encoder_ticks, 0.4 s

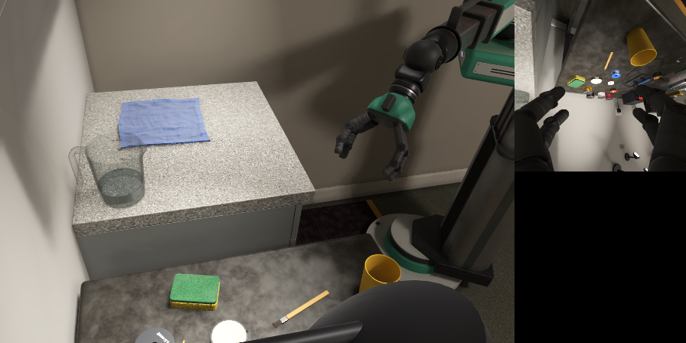R joints -67 72 122 2 -45 -87, 381 782 1046, 26 66 -70, -90 42 6, 95, tips 18 -55 147, 18 56 147, -18 56 147, -18 -55 147. Torso joints 889. Camera 416 1502 1559, 20 -75 -63, -95 -30 6
1288,72,122,2066,1540,1054,95,18,-55,147,18,56,147,-18,56,147,-18,-55,147,889

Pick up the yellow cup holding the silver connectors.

1216,79,127,2056,1598,1026,95,18,-55,147,18,56,146,-18,56,146,-18,-56,146,889
